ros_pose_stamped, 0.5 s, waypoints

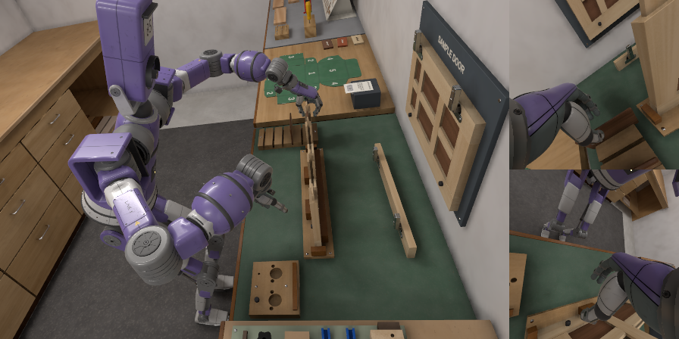R 460 -161 150, 50 6 -87, -67 66 -34, 61, tips 14 9 124, 24 84 125, 6 85 125, -10 40 66. L 578 344 119, -1 0 -100, -100 0 1, 28, tips 15 -25 124, 24 -68 126, 6 -68 125, -10 -40 66. Base. Camera 592 -816 908, -18 72 -67, 98 7 -19
right_pose: {position: {x: 0.4595, y: -0.1608, z: 0.1501}, orientation: {x: -0.405, y: 0.877, z: -0.078, w: 0.247}}
right_gripper: {position: 0.0608}
right_thumb: {thumb_x: 0.0145, thumb_y: 0.0086, thumb_z: 0.1245}
right_index: {index_x: 0.0236, index_y: 0.0844, index_z: 0.1251}
right_middle: {middle_x: 0.0060, middle_y: 0.0845, middle_z: 0.1255}
right_ring: {ring_x: -0.0099, ring_y: 0.0403, ring_z: 0.0657}
left_pose: {position: {x: 0.5777, y: 0.3443, z: 0.1187}, orientation: {x: 0.706, y: -0.708, z: -0.001, w: 0.003}}
left_gripper: {position: 0.0282}
left_thumb: {thumb_x: 0.0151, thumb_y: -0.0251, thumb_z: 0.1243}
left_index: {index_x: 0.0242, index_y: -0.0683, index_z: 0.1259}
left_middle: {middle_x: 0.0063, middle_y: -0.0683, middle_z: 0.1253}
left_ring: {ring_x: -0.0099, ring_y: -0.0398, ring_z: 0.0660}
base: {forward: 0.0000, left: 0.0000, turn_left: 0.000}

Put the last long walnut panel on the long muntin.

right_gripper: {position: 0.0611}
right_thumb: {thumb_x: 0.0145, thumb_y: 0.0087, thumb_z: 0.1245}
right_index: {index_x: 0.0236, index_y: 0.0846, index_z: 0.1251}
right_middle: {middle_x: 0.0059, middle_y: 0.0844, middle_z: 0.1255}
right_ring: {ring_x: -0.0099, ring_y: 0.0407, ring_z: 0.0654}
left_pose: {position: {x: 0.5784, y: 0.3427, z: 0.0897}, orientation: {x: 0.709, y: -0.705, z: -0.002, w: -0.001}}
left_gripper: {position: 0.0133}
left_thumb: {thumb_x: 0.0151, thumb_y: -0.0325, thumb_z: 0.1243}
left_index: {index_x: 0.0235, index_y: -0.0582, index_z: 0.1253}
left_middle: {middle_x: 0.0063, middle_y: -0.0597, middle_z: 0.1254}
left_ring: {ring_x: -0.0099, ring_y: -0.0398, ring_z: 0.0661}
base: {forward: 0.0001, left: 0.0000, turn_left: 0.000}
